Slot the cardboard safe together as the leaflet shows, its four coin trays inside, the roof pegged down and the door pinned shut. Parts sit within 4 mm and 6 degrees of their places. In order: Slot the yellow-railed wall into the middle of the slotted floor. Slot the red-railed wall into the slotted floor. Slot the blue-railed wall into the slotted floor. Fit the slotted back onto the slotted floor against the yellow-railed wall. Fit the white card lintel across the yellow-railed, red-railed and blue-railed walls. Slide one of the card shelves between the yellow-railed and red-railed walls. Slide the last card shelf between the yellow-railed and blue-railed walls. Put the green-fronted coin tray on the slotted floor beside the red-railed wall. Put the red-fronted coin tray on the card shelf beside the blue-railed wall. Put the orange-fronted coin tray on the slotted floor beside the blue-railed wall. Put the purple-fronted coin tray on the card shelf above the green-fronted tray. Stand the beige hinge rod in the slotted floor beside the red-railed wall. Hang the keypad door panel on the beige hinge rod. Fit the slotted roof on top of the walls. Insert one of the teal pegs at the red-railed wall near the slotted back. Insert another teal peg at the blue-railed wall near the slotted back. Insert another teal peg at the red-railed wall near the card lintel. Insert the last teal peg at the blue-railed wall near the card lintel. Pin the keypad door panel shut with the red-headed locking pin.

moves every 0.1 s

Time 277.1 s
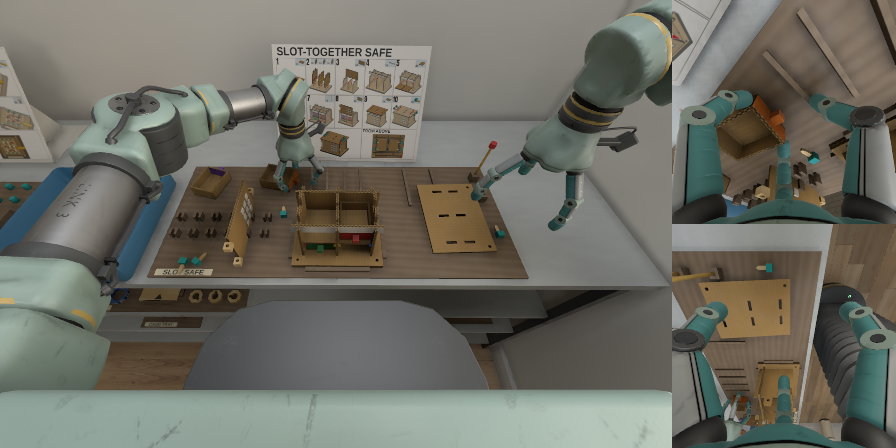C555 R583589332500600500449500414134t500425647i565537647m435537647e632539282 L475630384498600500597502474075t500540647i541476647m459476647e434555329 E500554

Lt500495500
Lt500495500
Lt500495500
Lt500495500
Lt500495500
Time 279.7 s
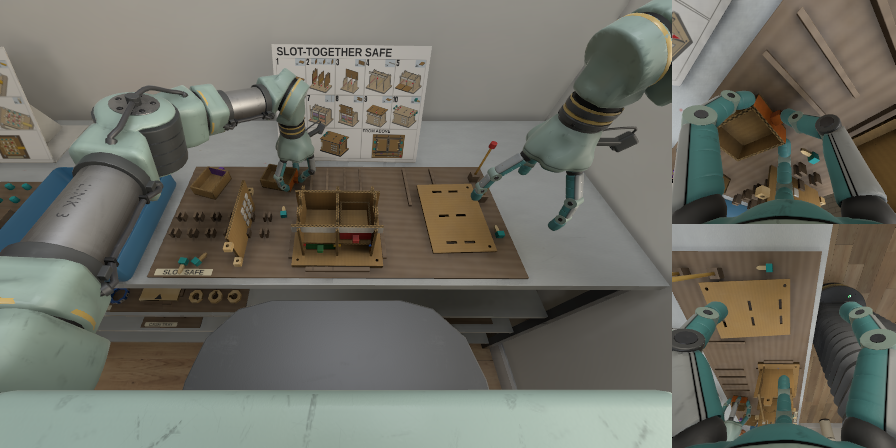C555 R583589332500600500449500414134t500425647i565537647m435537647e632539282 L475630384498600500597502474047t500505644i540478646m460478646e434555329 E500554

Lt500496498
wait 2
L499492498
L499487498
L499483498
L499484498
L499489498
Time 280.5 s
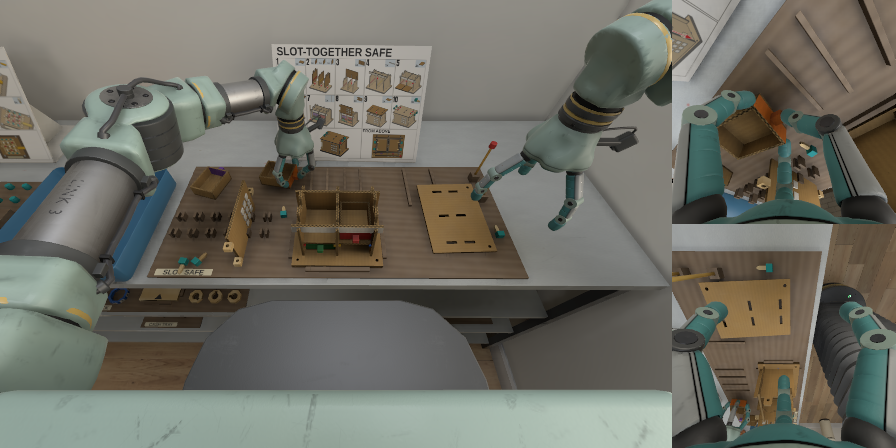C555 R583589332500600500449500414134t500425647i565537647m435537647e632539282 L475626384498600501597502474047t500505644i540478646m460478646e433552329 E500554

hold
L499497499
hold
hold
L499489498
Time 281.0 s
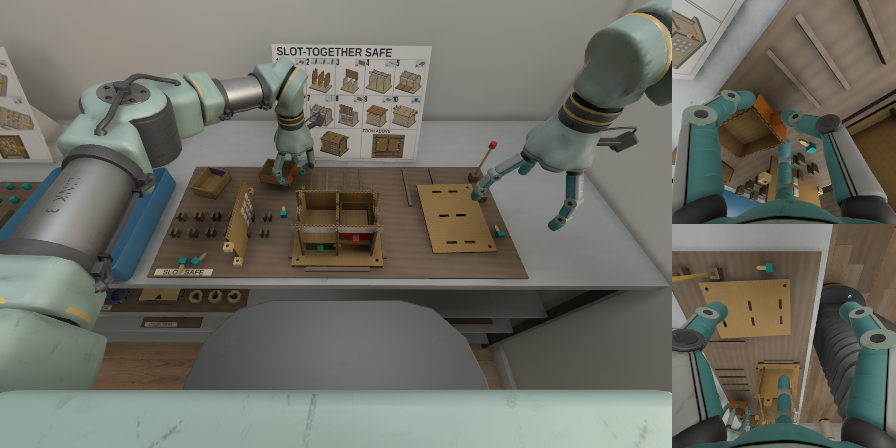C555 R583589332500600500449500414134t500425647i565537647m435537647e632539281 L475625384498600500597502474047t500505644i540478646m460478646e433551329 E500554

L499477498
L499461498
L499450498
L499440498t500497498
L500436497500501500500
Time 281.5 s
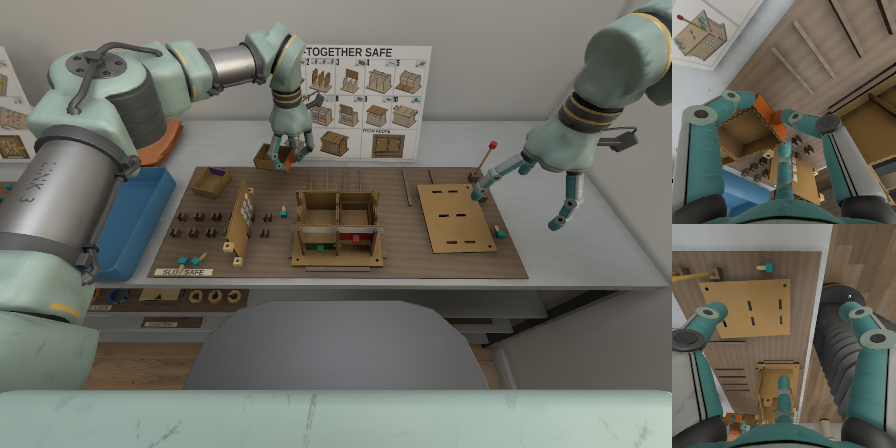C555 R583589332500600500449500414134t500425647i565537647m435537647e632539281 L475609384498600501597502474047t500505644i540478646m460478646e432541329 E500554

L502437491500503500500
L506442482500507500500t500497499
L512459466500514500500
L518477452500520500500i489504498e483485493
L521492442500525500500
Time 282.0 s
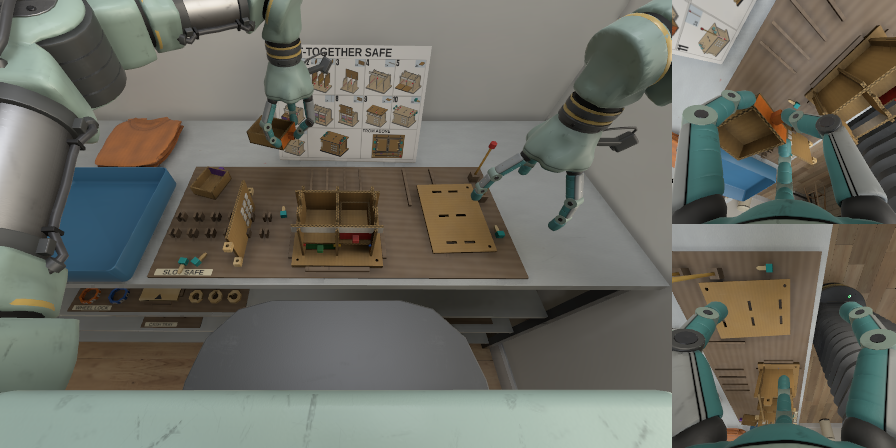C555 R583589332500600500449500414134t500425647i565537647m435537647e632539282 L479588375498600501592502461047t500505645i539479646m460479646e428526326 E500554

L523497438500526500500m511504498
L523498438500527500500
L524499438501526501500
L524499437500527501500
L524499437500527501500
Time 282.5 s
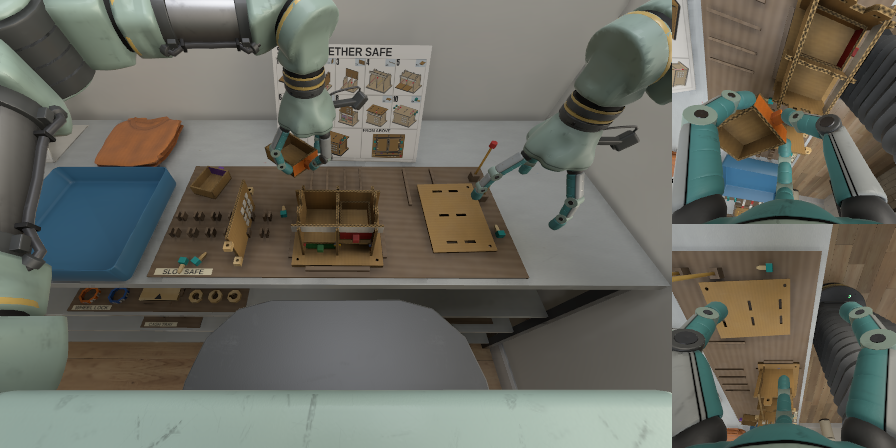C555 R583589332500600500449500414134t500425647i565537647m435537647e632539282 L489587349498600503570504428047t500505645i539479646m460479646e424523324 E500554

L524499438500527500500
L524499438500526500500
L523499438500526500500
L523499438500526500500
L523499438500527500500e531499504
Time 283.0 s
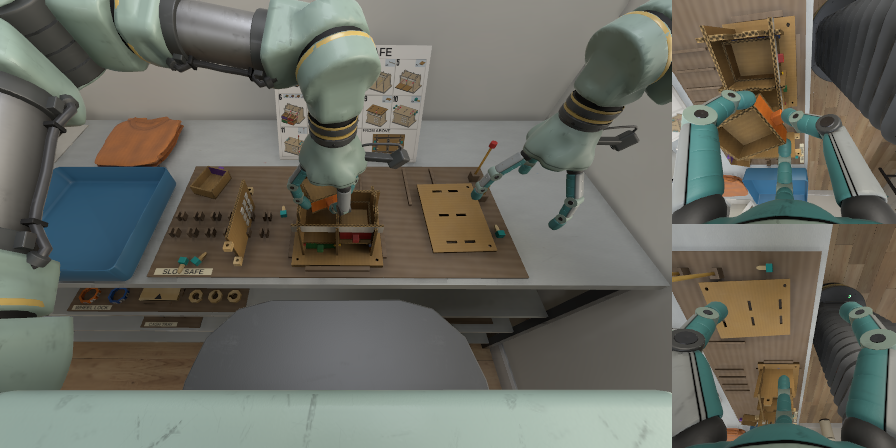C555 R583589332500600500449500414134t500425647i565537647m435537647e632539282 L499587323499600505536505407047t500505645i539479646m460479646e430521324 E500554

L524500438500527500500e537500504
L523505440500526501500e540503505
L521514445500523501500
L514531460500517500500
L508547477
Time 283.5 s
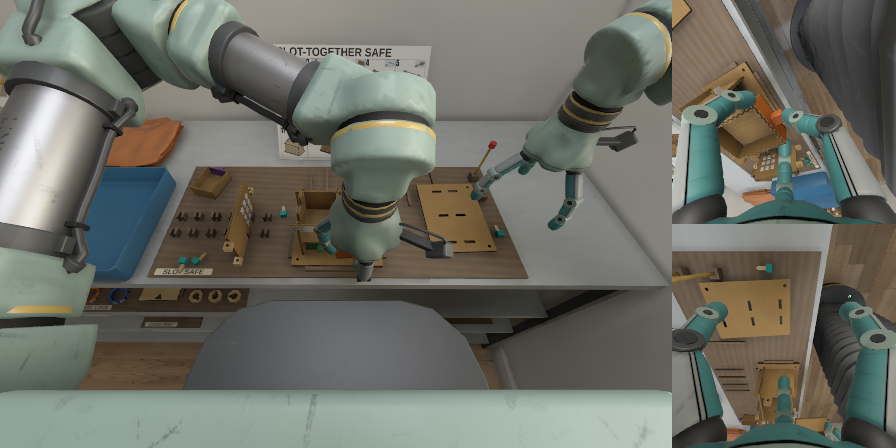C555 R583589332500600500449500414134t500425647i565537647m435537647e631539282 L509592299500600506501506400047t500505645i539479646m461479646e447523326 E500554

L501559490
L499563497500501500500
L498561499
L499555499
L499543501e501537503
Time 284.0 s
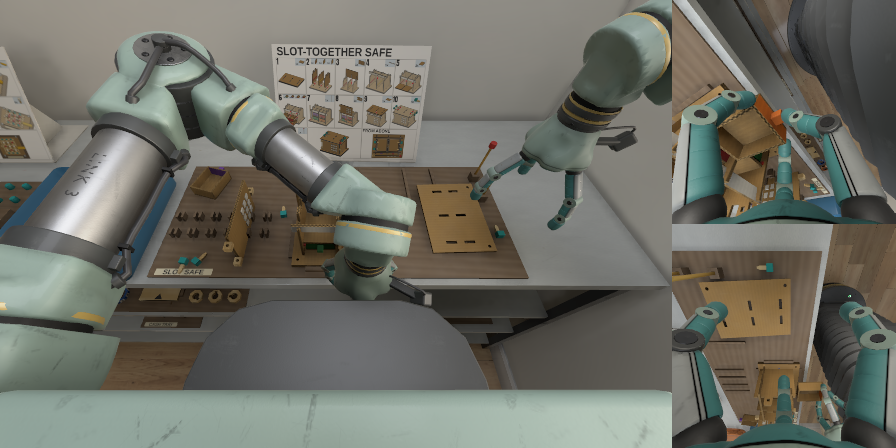C555 R583589332500600500449500414134t500425647i565537647m435537647e632539282 L509618297499600506498506400047t500505645i539479646m461479646e453540329 E500554

L499531503t500497499e498526502
L499517503500500499500
hold
hold
L499499499
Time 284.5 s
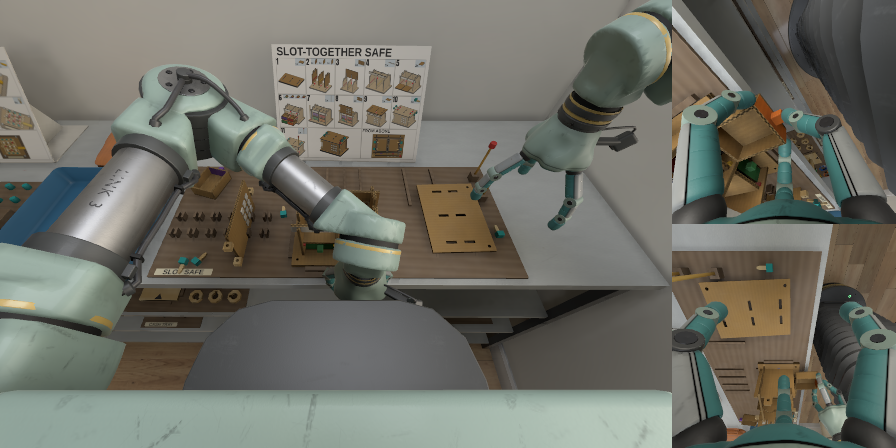C555 R583589332500600500449500414134t500425647i565537647m435537647e632539282 L510626298500600506498506400047t500505645i539479646m461479646e453547330 E500554

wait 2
L499499500499500500500
L499500501498500500500
L499500502497500501500
L499500503497500501500
L499499505497500501500
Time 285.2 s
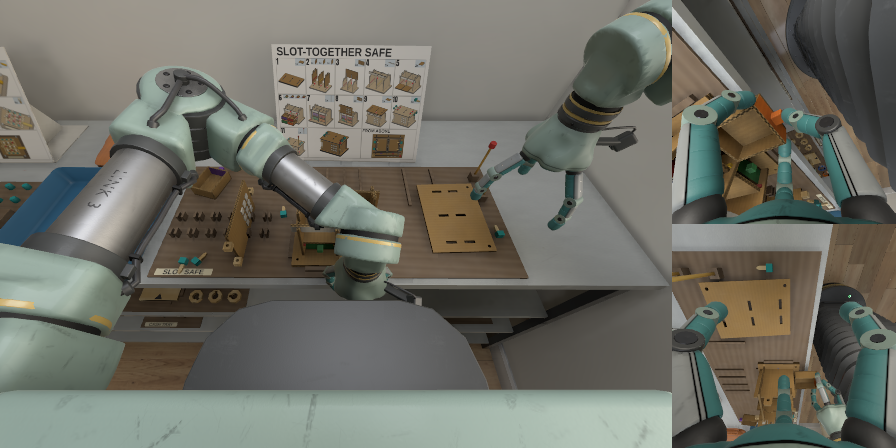C555 R583589332500600500449500414134t500425647i565537647m435537647e632539282 L509627299499600503497503400047t500505645i539479646m461479646e451548330 E500554

L499499507498500500500
L499499510
L498499513
L499499519
L499499523
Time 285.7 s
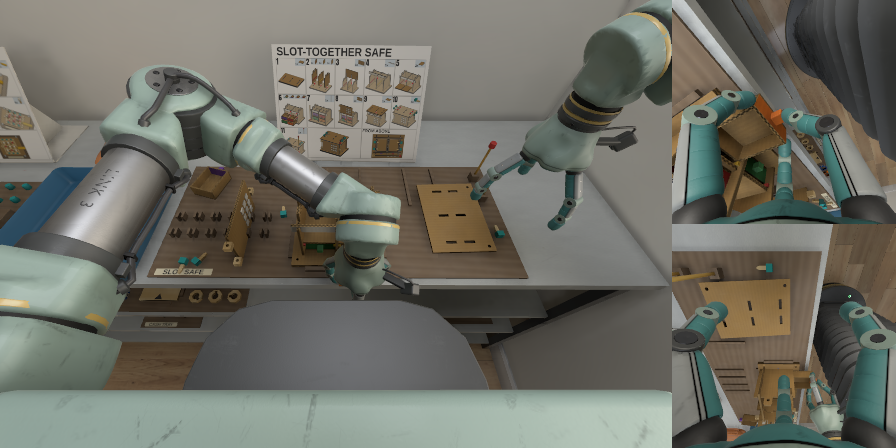C555 R583589332500600500449500414134t500425647i565537647m435537647e632539282 L509627304499600501497501400047t500505645i539479646m461479646e448547330 E500554

L499499527
L499499527
L499499523501500500500
L499499517
L499499510
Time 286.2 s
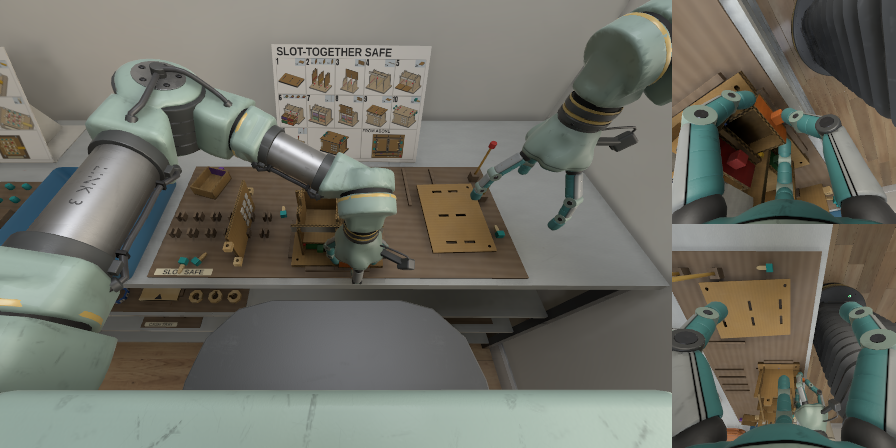C555 R583589332500600500449500414134t500425647i565537647m435537647e632539282 L510627314499600501497501400047t500505645i539479646m461479646e446546330 E500554

Li490504498
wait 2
Lt500498499i492503499m508503499
Lt500499500i497501500m503501500
Lt500501500i501500500m499500500
Lt500502500i502499500m498499500
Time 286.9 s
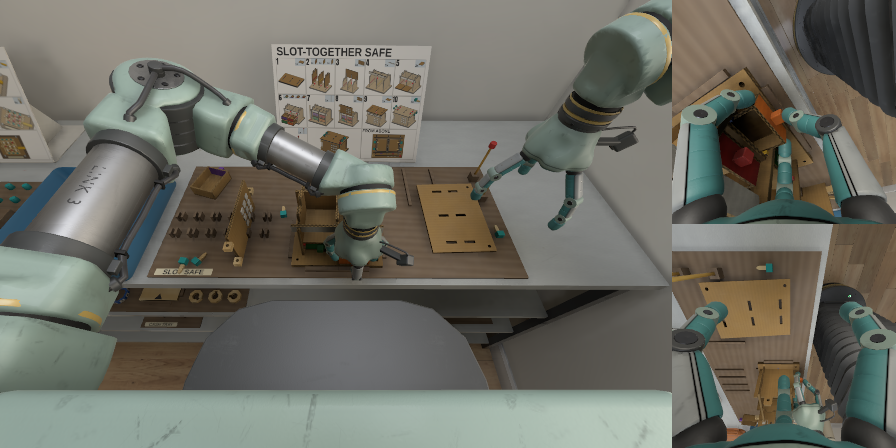C555 R583589332500600500449500414134t500425647i565537647m435537647e632539282 L510627316499600501497501400050t500506646i541479646m459478646e445545330 E500554

Lt500504500i503498500m497498500
Lt500505500i503498500m497498500
Lt500521501i509493500m491494500
Lt500530501i515490500m485490500
Lt500533501i513491500
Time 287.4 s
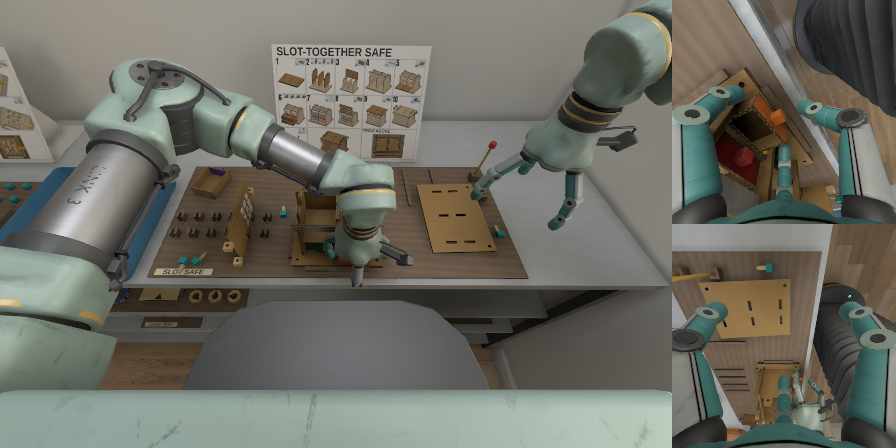C555 R583589332500600500449500414134t500425647i565537647m435537647e632539282 L510627316499600501497501400086t500532647i553470647m447470647e445545330 E500554

Lt500524500i507495500m493495500
Li500499500m500499500
Li496502500m504502500
Li494503500m506503500
Li494504500m506503500
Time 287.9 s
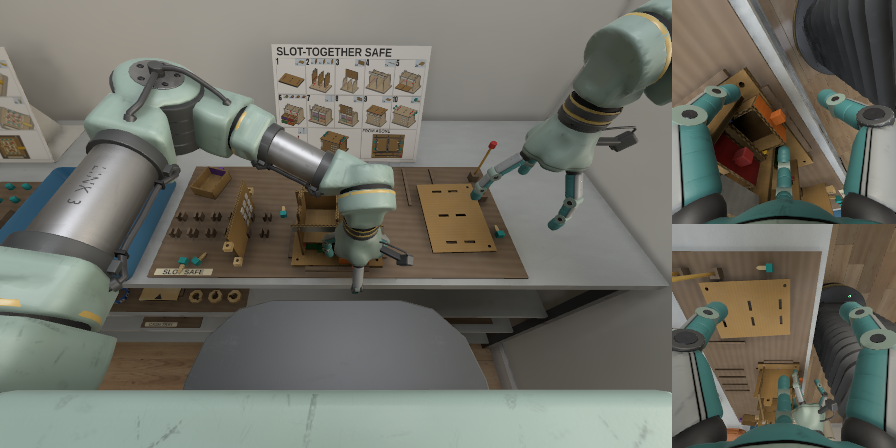C555 R583589332500600500449500414134t500425647i565537647m435537647e632539282 L510627316499600501497501400098t500550647i552470646m448470647e445545330 E500554

Li494503500m506503500
Li494503500m506503500
Li494503500m506504500
hold
hold
Li499501500
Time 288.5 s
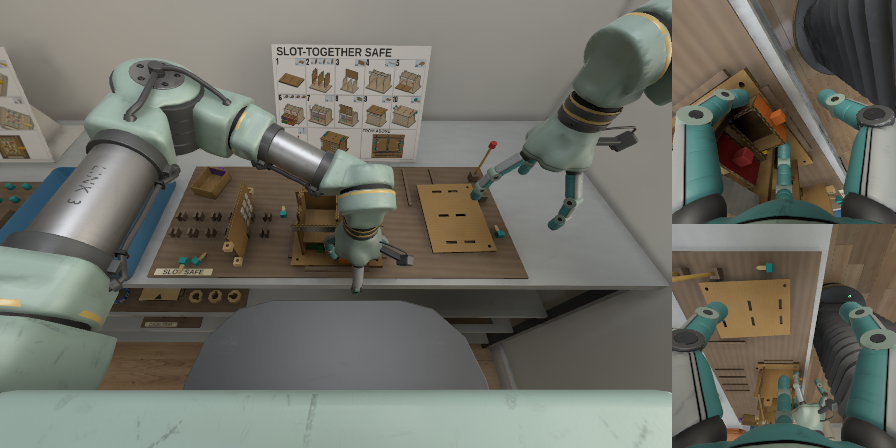C555 R583589332500600500449500414134t500425647i565537647m435537647e632539282 L510627316499600501497501400086t500551647i544474646m456475647e445545330 E500554

L499499497
L499499489
L499499479500497500500
L499500473500483500500
L499500472500466499500e502520500
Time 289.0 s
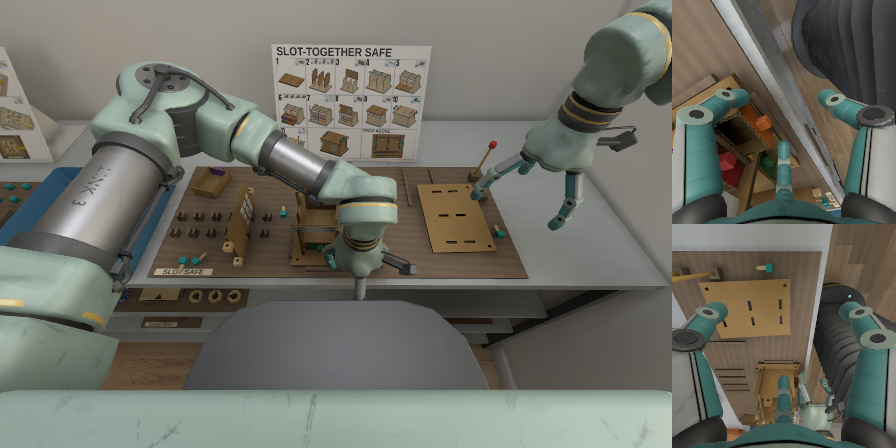C555 R583589332500600500449500414134t500425647i565537647m435537647e632539282 L509627309499600501508501400086t500551647i544474646m456475647e447546330 E500554

L499501474500453499500e500526500
L499502477500447499500e500530499
L499501480499447499500
L500501482499451499500
R499499499 L500501486500461499500
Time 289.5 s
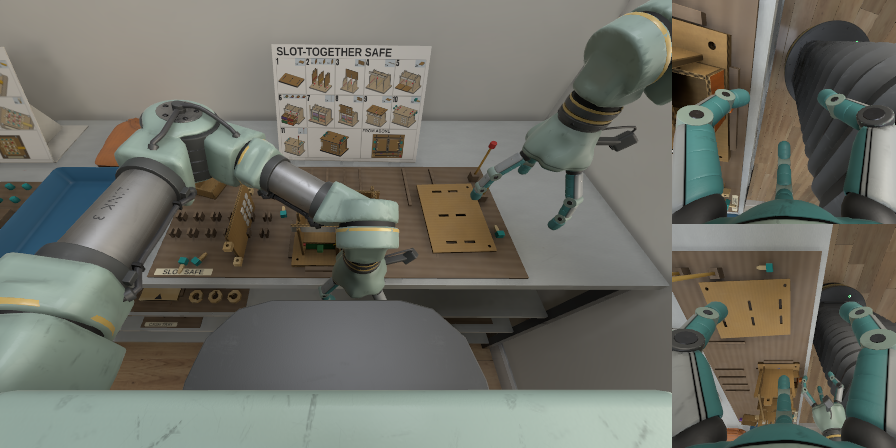C555 R583589332500600500449500414134t500425647i565537647m435537647e632539282 L509628300500600500573500432086t500551647i544475646m456475647e447558329 E500554

L499501489500471500500
L499500494500483500500
Lt500504500i504498500m496498500
L499499502t500513500i511494500m489493500
L499499507t500520500i518490500m482489500
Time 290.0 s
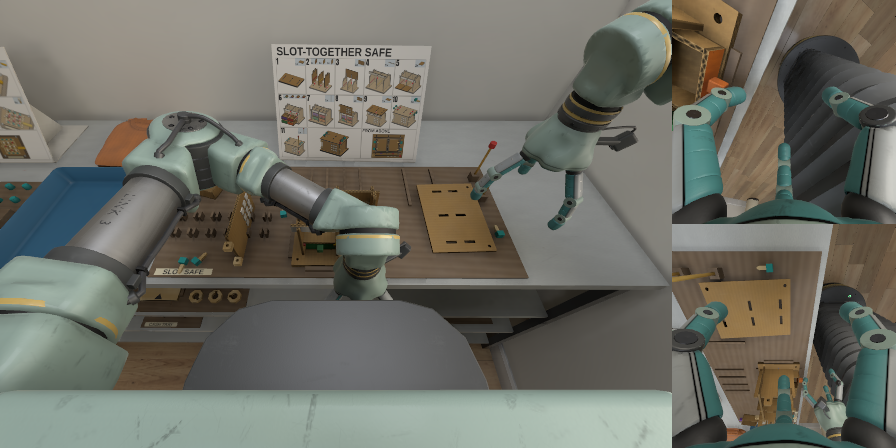C555 R583589332500600500449500414134t500425647i565537647m435537647e632539282 L509629299500600500585500448102t500559647i551471647m449471647e447561329 E500554

L499499510i517490500m483490500
L499499511t500512499
L499499511
L499498510
L499498507t500501500
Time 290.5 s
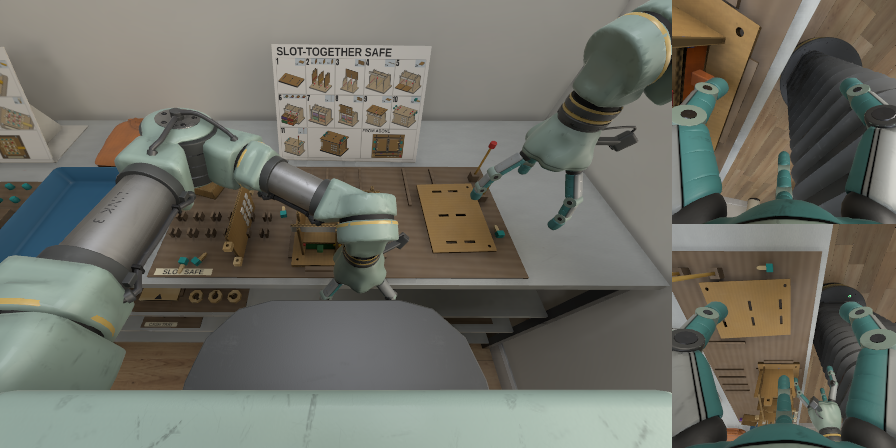C555 R583589332500600500449500414134t500425647i565537647m435537647e632539282 L510629304500600500585500448134t500575646i565463647m435463647e445560329 E500554

hold
hold
hold
L499495490
L499488482
L499471481
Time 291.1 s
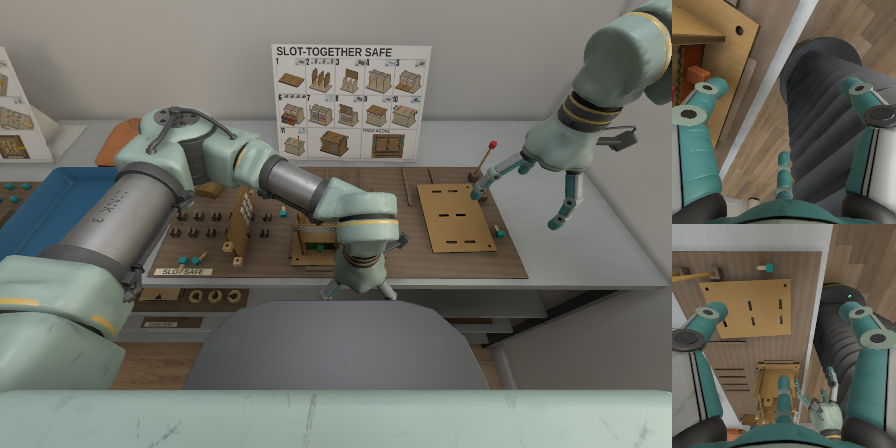C555 R583589332500600500449500414134t500425647i565537647m435537647e632539282 L509627302500600500585500448134t500575646i565463647m435463647e446559329 E500554

L499454487
L499441493e502464502
L498435498t500495500i497502500m503502500
L493437505t500487500i490506500m510506500
L484444514500501500500
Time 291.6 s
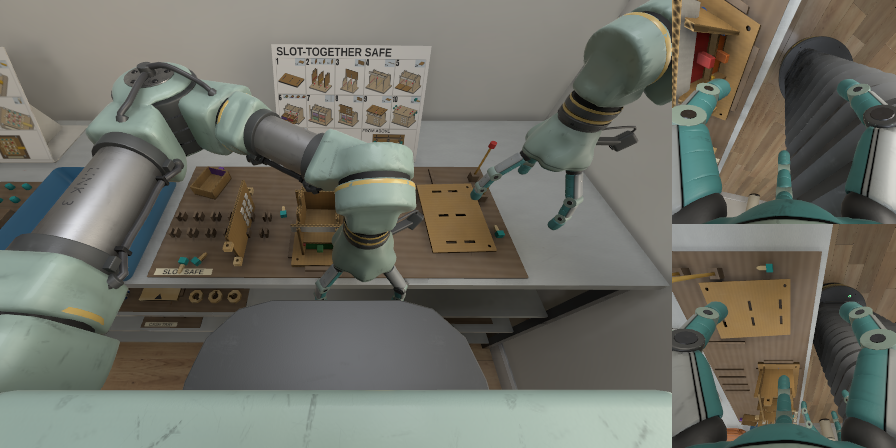C555 R583589332500600500449500414134t500425647i565537647m435537647e631539282 L509604300500600500585500448124t500569647i561465647m439465647e446544330 E500554

L472462527501503500500t500492500i490505500m509505500
L461479538501504500500t500496500i491505500m509505500
L455493545501504500500t500496500i496502500m503502500
L452498548501504500500t500495500i496502500m503502500
L453499548502504500500t500503500m502501500
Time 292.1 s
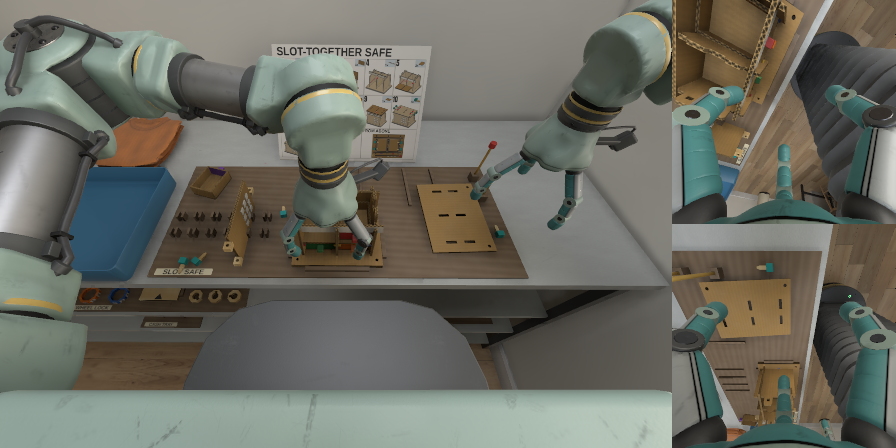C555 R583589332500600500449500414134t500425647i565537647m435537647e632539282 L494595316500600501583500444101t500559647i550471647m449471647e425535327 E500554

L453498548502504500500t500500501i492505500m508505500e449497484
L453498547502505500500t500497500i499501500m502501500e454498483
L452499547502505500500t500497500i499501500m501500500e459500483
L452499547502505500500t500493500i496503500m505503500
L452499548502504500500t500498500i502499500m499499500
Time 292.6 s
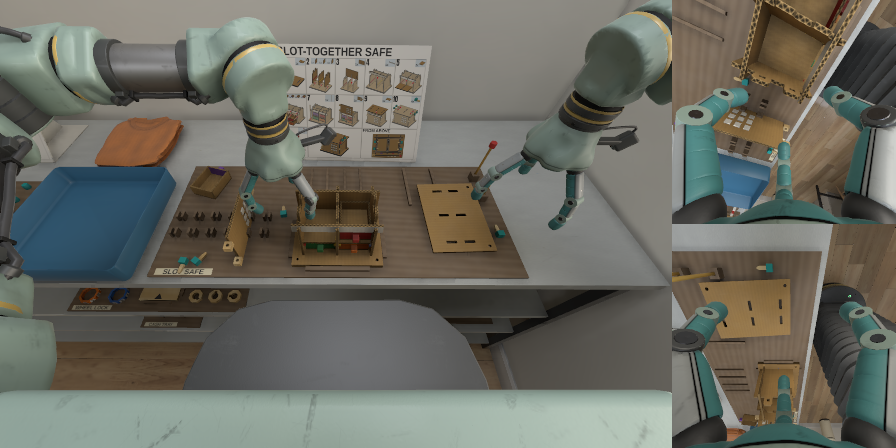C555 R583589332500600500449500414134t500425647i565537647m435537647e632539282 L474594337501600503579501438092t500556647i545474647m454474647e405533320 E500554

L452499548502504500500
L453499548503504500500
L453499547503505500500
L453498547502505500500
L452499547502505500500
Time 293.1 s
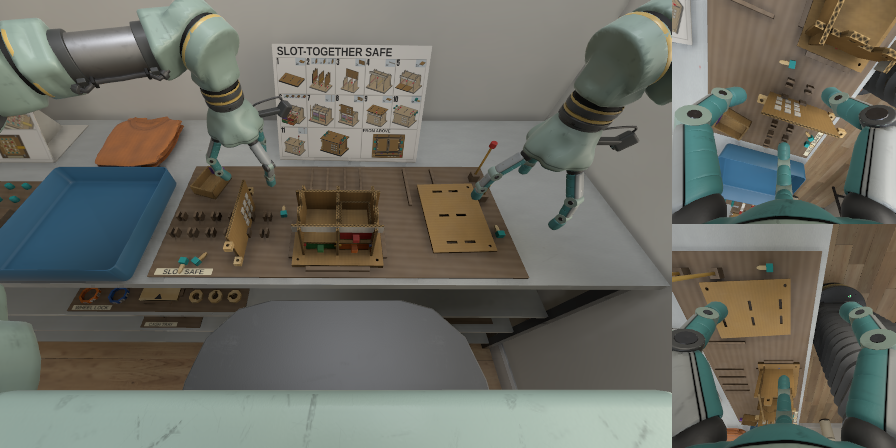C555 R583589332500600500449500414134t500425647i565537647m435537647e632539282 L455594359502600506574503433094t500555647i548473647m453473647e396533314 E500554

L452499548502504500500
L453499548502504500500
L453499547502505500500
L453499547502505500500
L453499546503505500500
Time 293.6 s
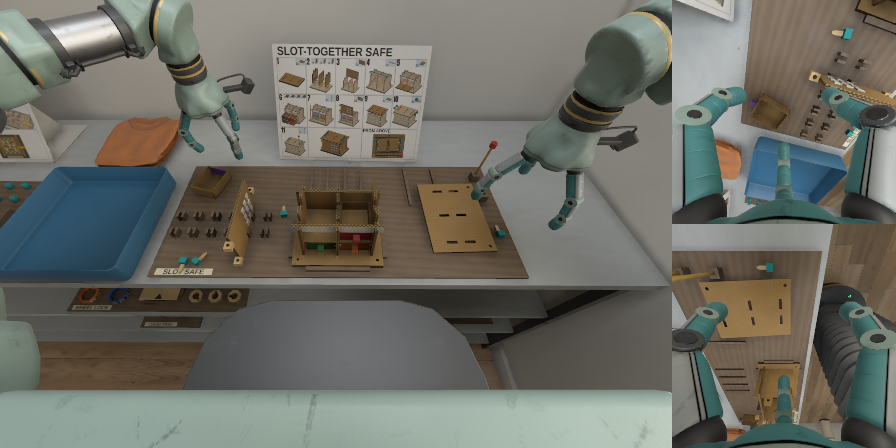C555 R583589332500600500449500414134t500425647i565537647m435537647e632539282 L435594380503600507570503428094t500555647i548473647m453472647e397533315 E500554

L457501543503504500500
L460503540502504500500
L468516532502503500500
L477535522
L487551512
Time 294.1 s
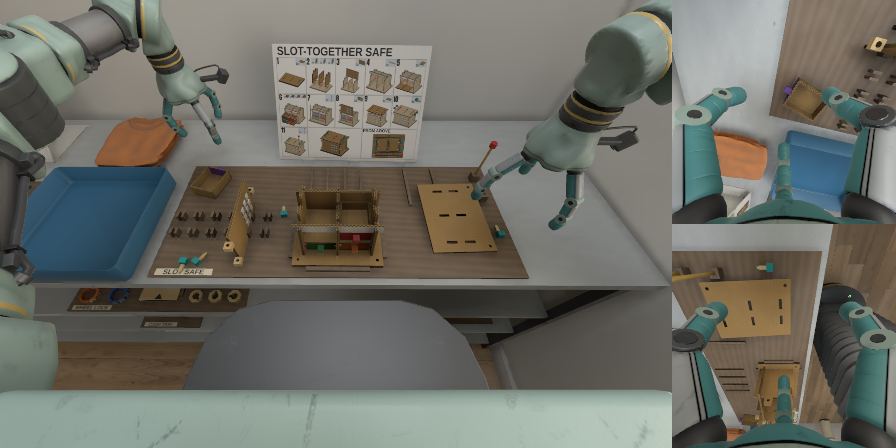C555 R583589332500600500449500414134t500425647i565537647m435537647e632539282 L419600397504599509566504425094t500555647i548473647m453472647e407539321 E500554

L494557504
L498551500
L499540498
L500525497
L500512497
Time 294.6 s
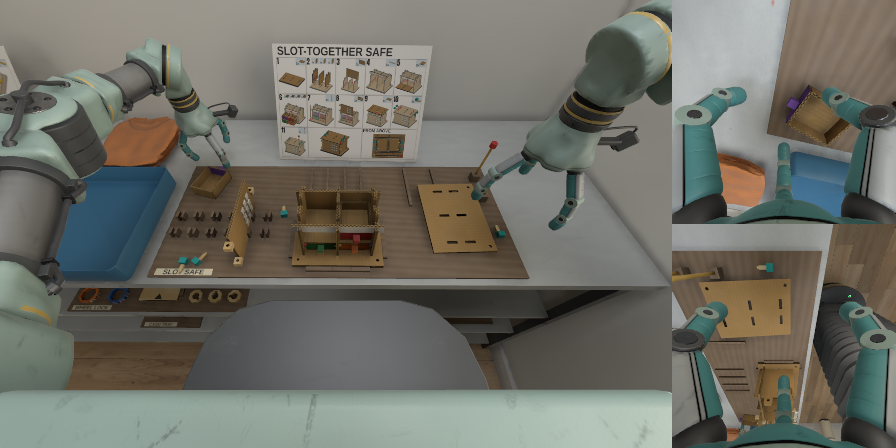C555 R583589332500600500449500414134t500425647i565537647m435537647e632539281 L418620399504599510566505425094t500555647i548473647m453472647e409551322 E500554

hold
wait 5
L500499497
hold
hold
hold
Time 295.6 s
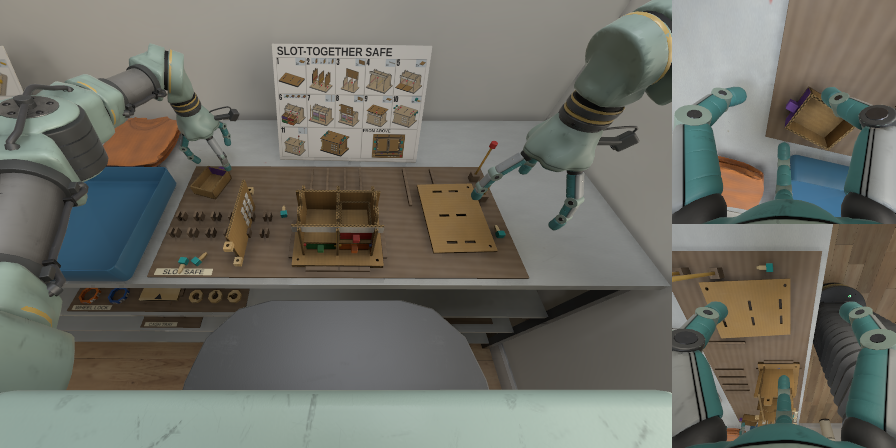C555 R583589332500600500449500414134t500425647i565537647m435537647e632539282 L418621398504599510566505425094t500555647i548473647m453472647e409552322 E500554

L501507498
L501515498
L501520497
L500518498
L500512498
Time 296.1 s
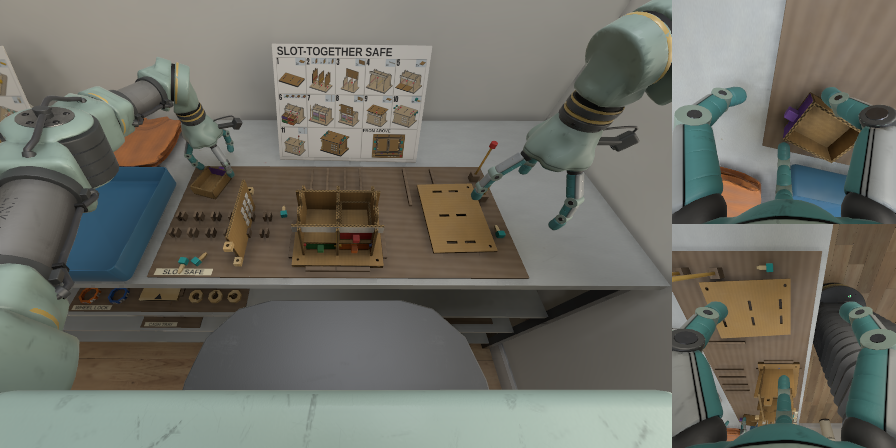C555 R583589332500600500449500414134t500425647i565537647m435537647e632539281 L418628398504599510566505425094t500555647i548473647m453472647e410556323 E500554

hold
hold
Lt500497500i497502500m503502500
Lt500496500i496502500
Lt500496500m504502500
Lt500497500i496502500m504502500
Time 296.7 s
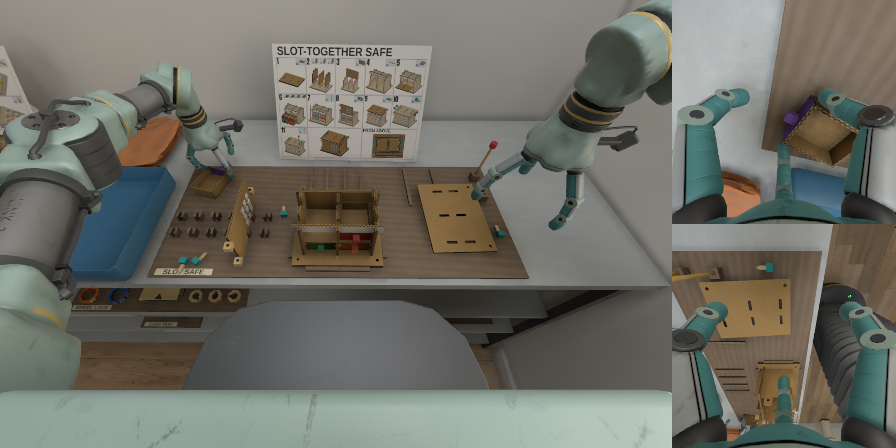C555 R583589332500600500449500414134t500425647i565537647m435537647e632539282 L418629399504599510566505425086t500551647i544474647m456474647e411557323 E500554

Lt500496500i496502500m504502500
Lt500496500i496502500m504503500
Lt500495500i496502500m504503500
Lt500495500i496503500m504503500
Lt500501500i496503500m500500499
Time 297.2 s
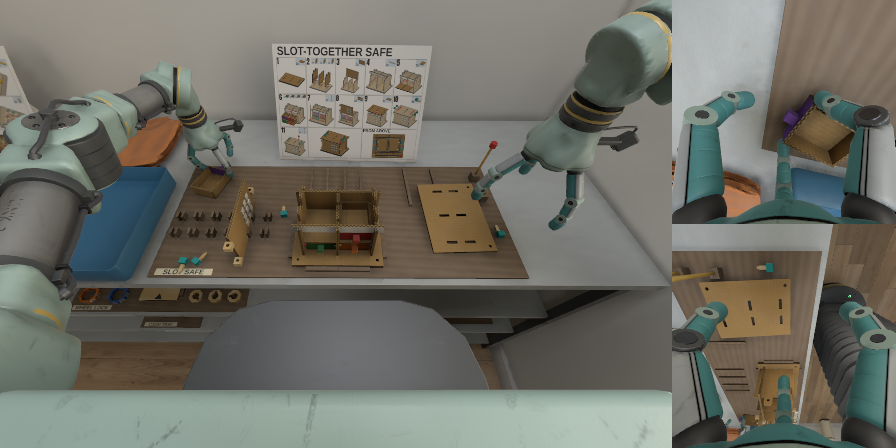C555 R583589332500600500449500414134t500425647i565537647m435537647e632539282 L418629399504599510566505425076t500546647i539478647m460476647e411557323 E500554

Li495503500
Li495502500
Li495502500
Li495503500
Li495503500
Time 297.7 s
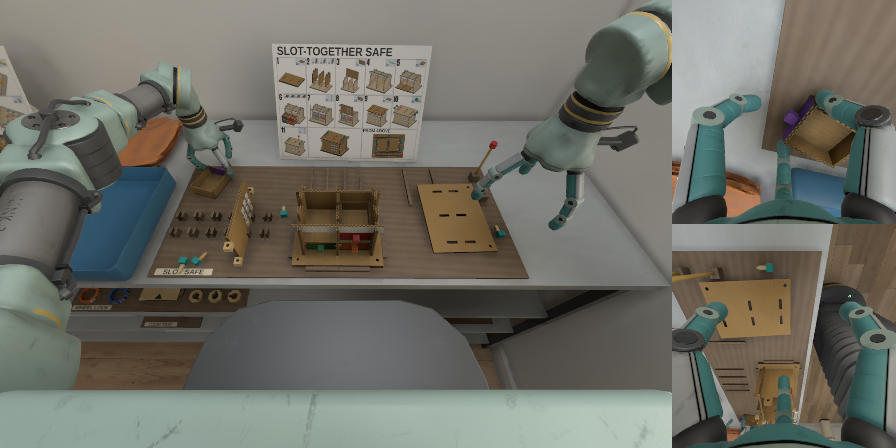C555 R583589332500600500449500414134t500425647i565537647m435537647e632539282 L418629399504599510566505425072t500548647i532482647m459476646e411557323 E500554

Li495503500
Li495503500
Li495503500
Li495503500
Li495503500
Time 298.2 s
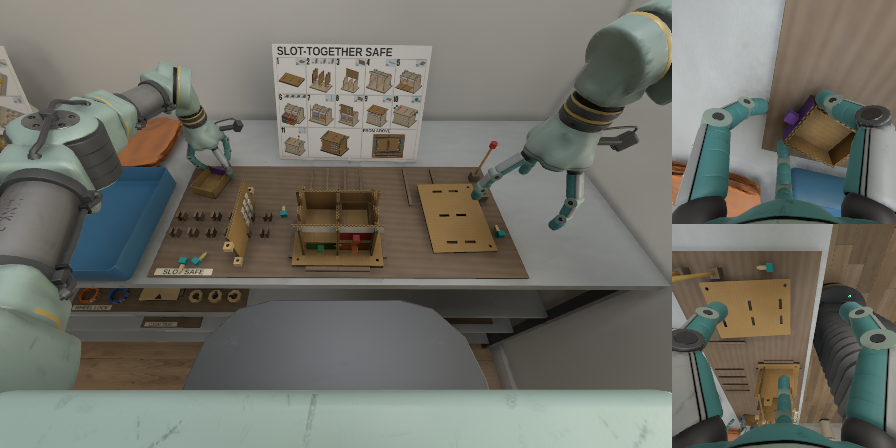C555 R583589332500600500449500414134t500425647i565537647m435537647e632539282 L418629399504599510566505425067t500548647i525486647m459476646e411557323 E500554

Li495503500
Li495503500
Li495503500
Li495503500
Li495503500
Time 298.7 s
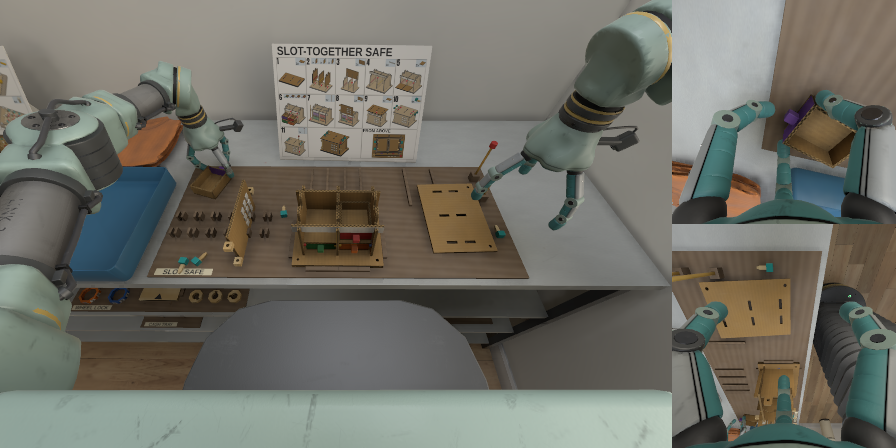C555 R583589332500600500449500414134t500425647i565537647m435537647e632539282 L418629399504599510566505425061t500548647i517490647m459476646e411557323 E500554

Li495503500
Li495503499
Li495503499
Li495503500
hold
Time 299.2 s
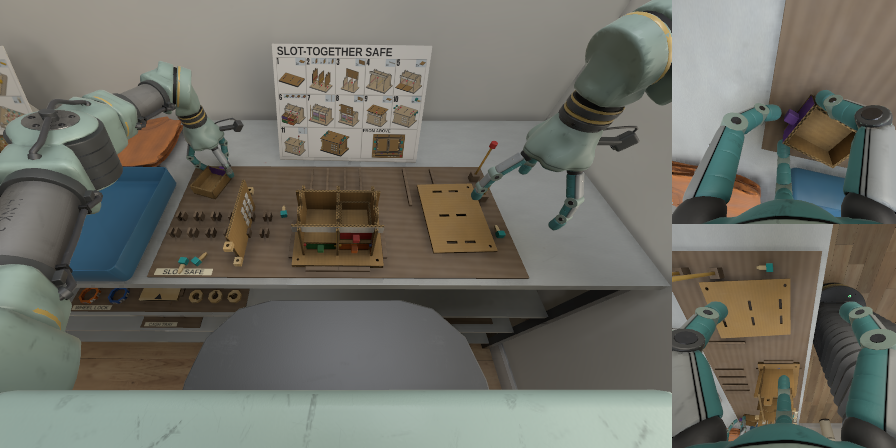C555 R583589332500600500449500414134t500425647i565537647m435537647e632539282 L418629399504599510566505425056t500548647i510494647m459476646e411557323 E500554

Li496503500
Li495503500
Li495503500
Lt500497499i497502498m504503500
Lt500492499i494504495m509506499
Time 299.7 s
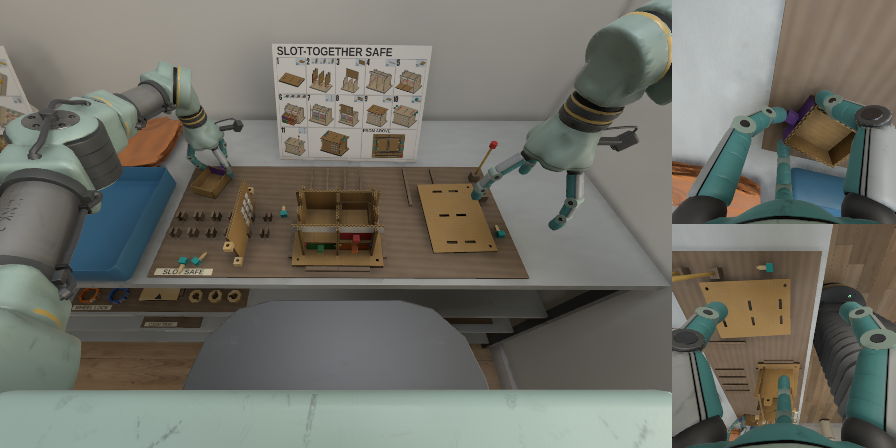C555 R583589332500600500449500414134t500425647i565537647m435537647e632539282 L418629399504599510566505425050t500547647i504498646m460476646e411557323 E500554

Lt500489498i491505493m513508498
hold
Lt500490499i494503497m511509498
Lt500490499i496502498m511510498
hold
